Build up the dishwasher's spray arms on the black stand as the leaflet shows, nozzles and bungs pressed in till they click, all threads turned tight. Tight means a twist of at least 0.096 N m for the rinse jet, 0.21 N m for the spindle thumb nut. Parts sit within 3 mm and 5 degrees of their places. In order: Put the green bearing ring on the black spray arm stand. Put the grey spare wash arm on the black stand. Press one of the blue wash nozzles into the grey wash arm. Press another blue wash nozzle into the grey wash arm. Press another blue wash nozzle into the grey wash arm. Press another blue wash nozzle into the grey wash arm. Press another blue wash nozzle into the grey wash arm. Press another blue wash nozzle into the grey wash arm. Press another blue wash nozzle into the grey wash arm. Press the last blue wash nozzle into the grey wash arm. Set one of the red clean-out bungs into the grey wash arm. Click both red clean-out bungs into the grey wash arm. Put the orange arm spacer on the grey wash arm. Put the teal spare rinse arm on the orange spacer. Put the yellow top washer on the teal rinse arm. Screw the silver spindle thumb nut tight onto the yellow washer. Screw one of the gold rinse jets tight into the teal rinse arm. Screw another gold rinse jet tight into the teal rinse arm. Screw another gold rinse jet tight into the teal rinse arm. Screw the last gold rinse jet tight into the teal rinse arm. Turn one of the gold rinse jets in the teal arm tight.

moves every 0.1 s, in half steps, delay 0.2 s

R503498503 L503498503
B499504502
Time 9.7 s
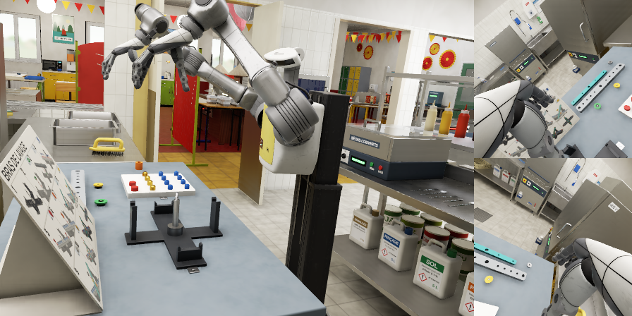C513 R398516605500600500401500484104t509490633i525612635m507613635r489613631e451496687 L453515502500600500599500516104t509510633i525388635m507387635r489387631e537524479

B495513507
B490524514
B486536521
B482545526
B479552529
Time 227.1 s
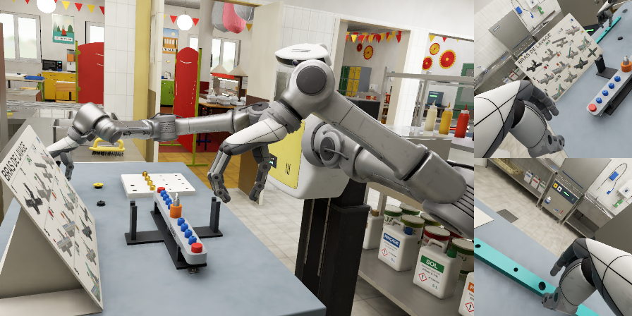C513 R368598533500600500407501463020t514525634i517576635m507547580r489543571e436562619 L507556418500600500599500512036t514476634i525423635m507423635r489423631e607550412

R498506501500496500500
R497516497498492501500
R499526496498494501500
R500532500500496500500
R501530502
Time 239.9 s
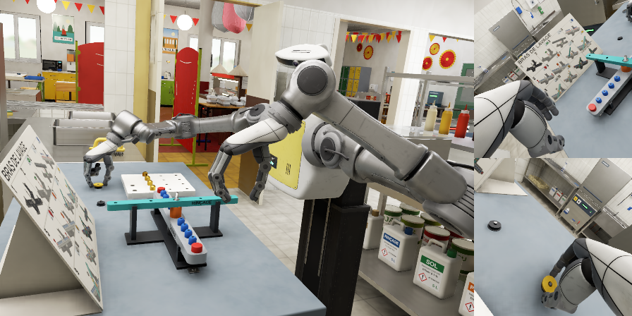C513 R389606566500600500420500440017t515526635i516572636m507547580r489543571e450566661 L507556418500600500599500512036t514476634i525423635m507423635r489423631e607550412

Rt500507498i501493498r500500499
Rt501514496i502486495m500500497r500500497
R501496504t502518495i503482494
R503482501t502518495m500500497r500500497
R504466499t502518495m500500497r500500497
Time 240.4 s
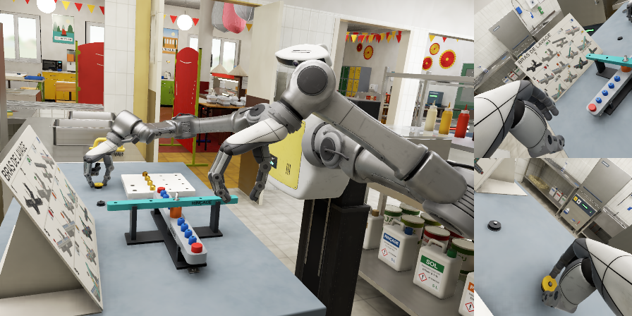C513 R389606566500600500420500440014t515528634i516569635m507547578r489544569e450566661 L507556418500600500599500512036t514476634i525423635m507423635r489423631e607550412

R510452492t501518496m500500497r500500497
R521444481500496500500t501518496m500500497r500500497
R539446462500486500500t501518495m500500497r500501497
R556456445500476500500t501518495m500500497r500501497
R565462435500470500500t501518495m500500497r500501497
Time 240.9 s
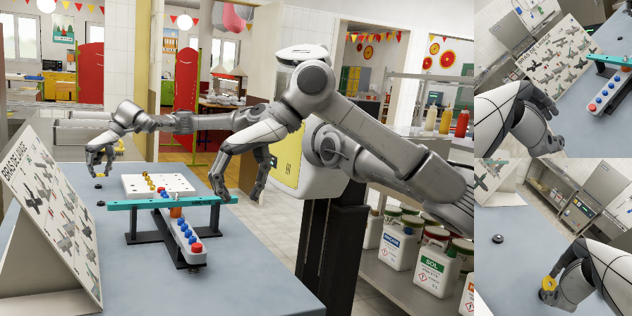C513 R393595563500600500422500437013t515529634i517569635m507547573r489544564e449562660 L507556418500600500599500512036t514476634i525423635m507423635r489423631e607550412

R569462429500468500500t501518495m500500497r500501498
R571464428499468498500t501518495m500501497r500501499e477482455
R571466428499468498500t501518495r500502499
R569468429500468500500t501518495
R569470429499468498500t501518495
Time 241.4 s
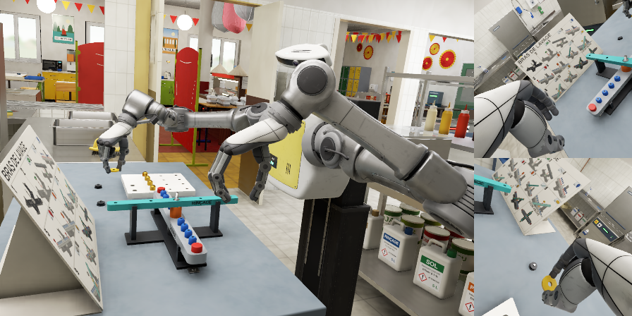C513 R411585544500600500443500418014t515529634i517569635m507548568r489546561e443557651 L507556418500600500599500512036t514476634i525423635m507423635r489423631e607550412

R571470428499468498500t501518495
R571472428499468498500t501518495
R571474428499468498500t501518495
R571474428498468501500t501518495
R573476428498468501500t501518495
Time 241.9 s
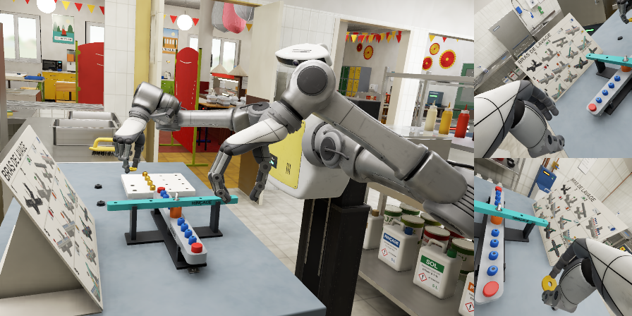C513 R430577523500600501470501405014t515529634i517569635m507548568r489547560e437554634 L507556418500600500599500512036t514476634i525423635m507423635r489423631e607550412

R573478428499466498500t501518495
R571482428499466498500t501518495
R571482428497468499500t501518495
R573484428497468499500t501518495
R571486428498468501500t501518495
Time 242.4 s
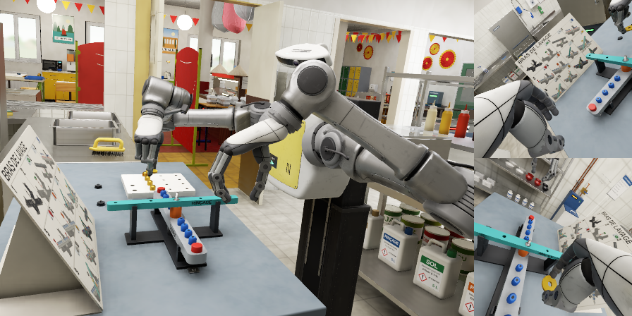C513 R450572502500600501502501400014t515529634i517569635m507548568r489547560e434551612 L507556418500600500599500512036t514476634i525423635m507423635r489423631e607550412

R565490435498470501500t501518495
R558498444499474498500t501518495
R542514463499484498500t501518495
R525530480t502518495
R511530494t502518495
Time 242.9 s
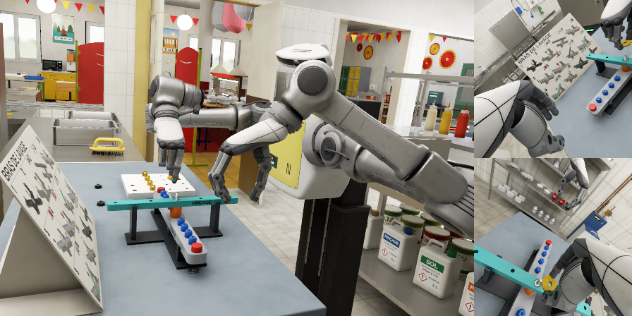C513 R467571484500600501529501404014t515529634i517569635m507548568r489547560e437548589 L507556418500600500599500512036t514476634i525423635m507423635r489423631e607549412

R503524501t502518495
R503512501498500501500t502518495
Rt502518495
R501498504t502518495
Rt502518495
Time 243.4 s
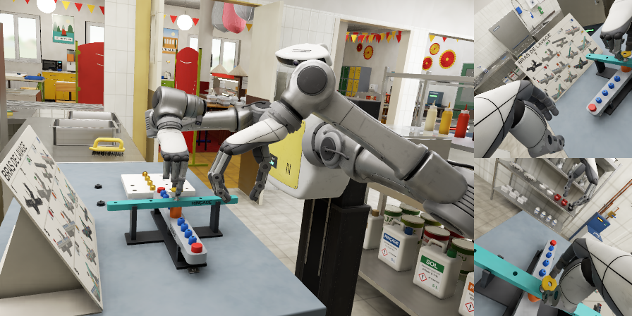C513 R469577482500600500530500405014t515529634i517569635m507549568r489547560e438553586 L507556418500600500599500512036t514476634i525423635m507423635r489423631e607549412

Rt502518495
Rt502518495
Rt502518495
Rt502518495
Rt502518495
Rt502518495
Rt502518495
Rt502518495
R500500504t502518495
R500502504t502518495
R501506502t502518495
R501508502t502518495
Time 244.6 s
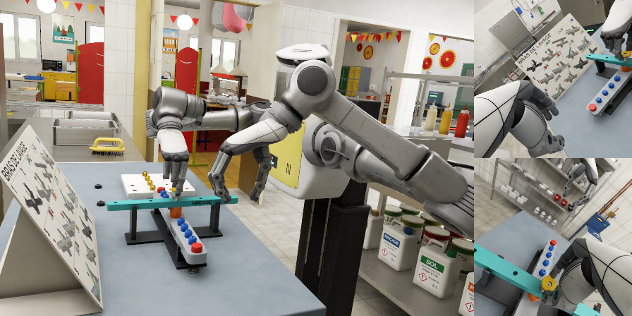C513 R469577482500600500530500405014t515529634i517569635m507548568r489547560e438553587 L507556418500600500599500512036t514476634i525423635m507423635r489423631e607549412

R501506504t502518495
R501502504t502518495
Rt502518495
Rt502518495
Rt502518495
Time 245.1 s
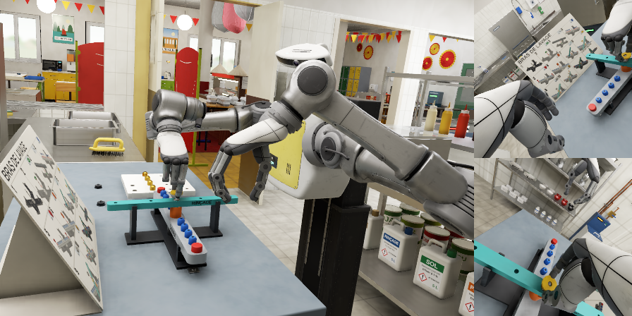C513 R469579482500600500530500405014t515529634i517569635m507548568r489547560e438554587 L507556418500600500599500512036t514476634i525423635m507423635r489423631e607549412

R501504502t502518495
R501512502t502518495
R501516502t502518495
R501516502t502518495
R501510502t502518495
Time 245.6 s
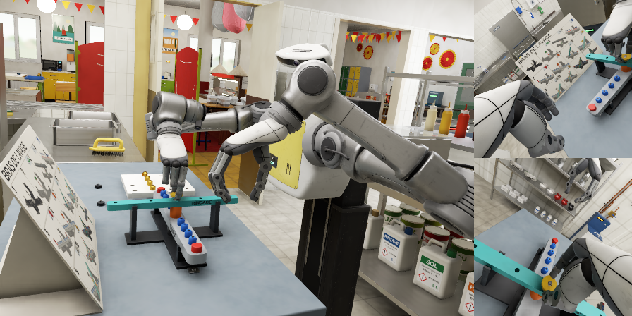C513 R469581482500600500530500405014t515529634i517569635m507548568r489547560e438555587 L507556418500600500599500512036t514476634i525423635m507423635r489423631e607549412

R501504502
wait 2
R501498504
Rt501509498i501492498
Rt500499500i500499500
R501498502500502500500i500501500
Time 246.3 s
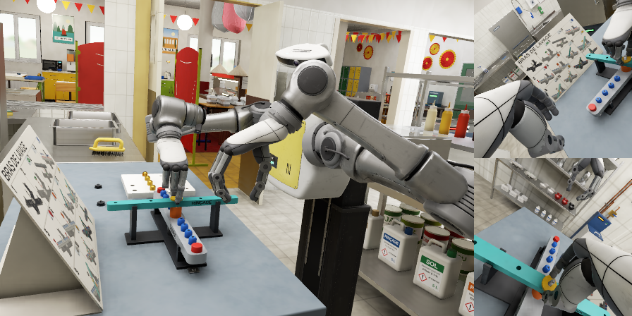C513 R469583482500600500530500405014t515529634i517569635m507548568r489547560e438557587 L507556418500600500599500512036t514476634i525423635m507423635r489423631e607549412

hold
Rt500500499i500501500
Rt500499500
R501492504t499496500i500505500m500500501r500500501
R501478504500498500500t499493500i500509500m500499506r500498505
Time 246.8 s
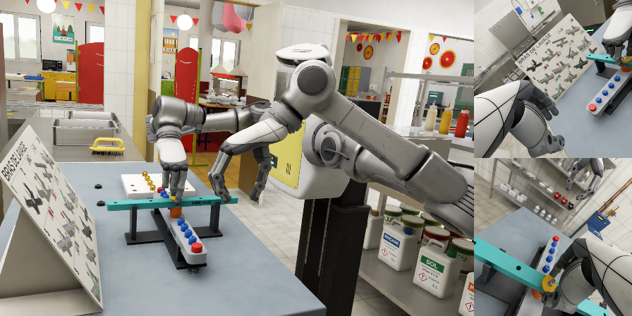C513 R469583482500600500529500404017t515527634i517571636m507549568r489547560e438557587 L507556418500600500599500512036t514476634i525423635m507423635r489423631e607549412

R503466503t499491500i500511500m500498508r500499505
R503462501t499491500i500511500m500499508r500499506
R501464502t499495500m500500506r500499505
R499472503r500498505
R501482504
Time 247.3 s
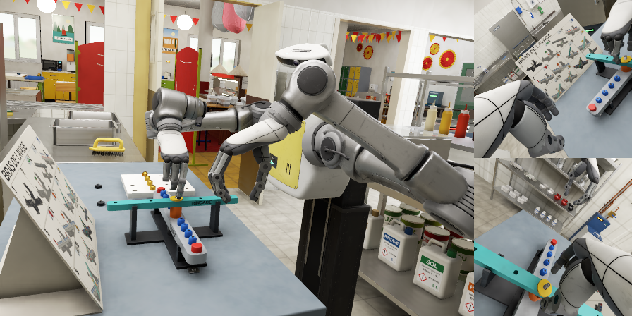C513 R469577482500600500530500405032t513517634i517583636m507547576r489545566e438553586 L507556418500600500599500512036t514476634i525423635m507423635r489423631e607550412

Rm500500501
Rr500500501
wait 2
Ri500501500m500500501
Rt499494501i501508501m499501512
Rt498486501i505517501m498514536
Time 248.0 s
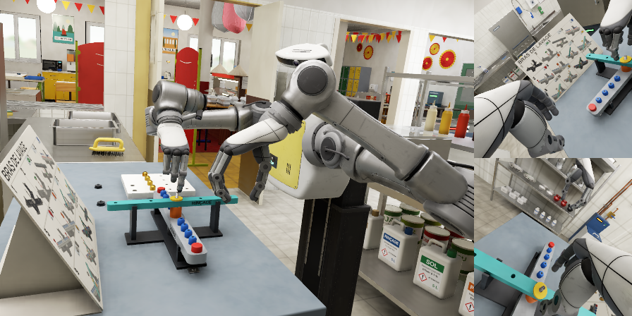C513 R469573482500600500530500405036t513515634i517587636m507547580r489544571e438550586 L507556418500600500599500512036t514476634i525423635m507423635r489423631e607549412

Rt497480499i506518500m499546549
Rt497482498i507515498m501559538
Ri504509498m502545515
Rm501523502
hold
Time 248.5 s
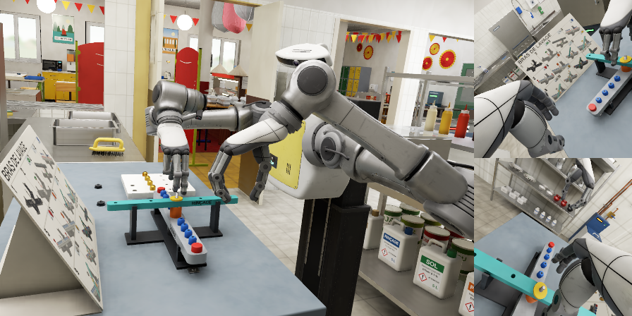C513 R469573482500600501530500405096t509491633i524610635m506599636r489544571e438550586 L507556418500600500599500512036t514476634i525423635m507423635r489423631e607549412

hold
R499480503t501506501i500494501m500495500
R498460505t501509501i500491501m500491500
R490454512t502511500i501489500m500489499
R479460523498502501500t502510500i501490500m500490500
